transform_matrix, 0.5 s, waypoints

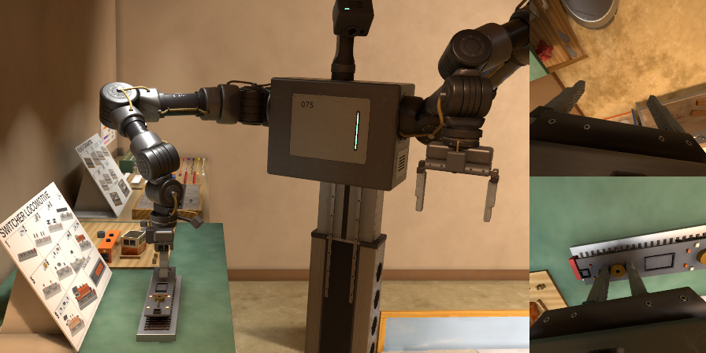R 413 -318 71, 0 0 -100, 80 60 -1, 31. L 440 366 349, 0 0 -100, 0 100 0, 110. Base. Camera 1477 489 605, -88 -44 -21, -45 89 4
right matrix: -0.599 0.801 -0.004 0.413 0.801 0.599 -0.003 -0.318 0.000 -0.005 -1.000 0.071; gripper: 0.031
left matrix: -1.000 0.000 0.000 0.440 0.000 1.000 0.000 0.366 0.000 0.000 -1.000 0.349; gripper: 0.110
base: 0.000 0.000 0.000

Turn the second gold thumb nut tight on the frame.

right matrix: -0.628 0.778 -0.005 0.413 0.778 0.628 -0.003 -0.317 0.001 -0.005 -1.000 0.071; gripper: 0.015
left matrix: -1.000 0.000 0.000 0.439 0.000 1.000 0.000 0.366 0.000 0.000 -1.000 0.349
